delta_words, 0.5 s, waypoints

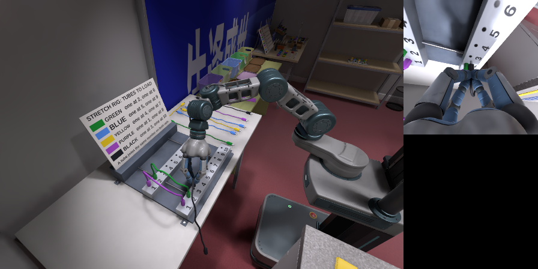R -25 597 429, -8 87 -49, 59 -35 -72, 5, tips 0 -9 157, 11 0 157, 0 14 159, -13 0 159. Base. Camera 1515, 1 66 75, 100 -1 0

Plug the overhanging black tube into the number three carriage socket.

R left 2 down 8 away 4 tipaway 0 close 5t500505497i492500496m500490495r511500495 B500500500
